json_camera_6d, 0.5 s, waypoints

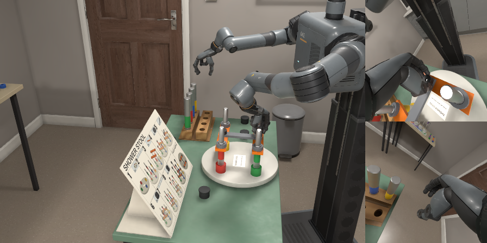R 112 -257 1972, 3 88 47, -93 -15 35, 49, tips 17 14 124, 26 79 124, 6 80 125, -13 41 67. L 305 41 1511, 2 89 46, -73 33 -60, 21, tips 16 -29 122, 25 -66 124, 6 -68 124, -13 -40 62. Base. Camera 916, -3 -89 -46
{"right": {"position": [0.112, -0.257, 1.972], "rotation": [-0.378, 0.442, -0.813, -0.925, -0.154, 0.346], "gripper": 0.049, "thumb": [0.017, 0.014, 0.124], "index": [0.026, 0.079, 0.124], "middle": [0.006, 0.080, 0.125], "ring": [-0.013, 0.041, 0.067]}, "left": {"position": [0.305, 0.041, 1.511], "rotation": [0.686, 0.319, -0.654, -0.727, 0.329, -0.602], "gripper": 0.021, "thumb": [0.016, -0.029, 0.122], "index": [0.025, -0.066, 0.124], "middle": [0.006, -0.068, 0.124], "ring": [-0.013, -0.040, 0.062]}, "base": [0.000, 0.000, 0.000]}

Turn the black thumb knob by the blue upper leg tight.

{"right": {"position": [0.112, -0.257, 1.973], "rotation": [-0.375, 0.440, -0.816, -0.927, -0.151, 0.344], "gripper": 0.049, "thumb": [0.017, 0.014, 0.124], "index": [0.027, 0.080, 0.125], "middle": [0.006, 0.080, 0.125], "ring": [-0.013, 0.041, 0.066]}, "left": {"position": [0.303, 0.041, 1.513], "rotation": [-0.277, 0.442, -0.853, -0.961, -0.108, 0.255], "gripper": 0.006, "thumb": [0.021, -0.062, 0.109], "index": [0.024, -0.049, 0.119], "middle": [0.006, -0.050, 0.117], "ring": [-0.013, -0.041, 0.058]}, "base": [0.000, 0.000, -0.001]}
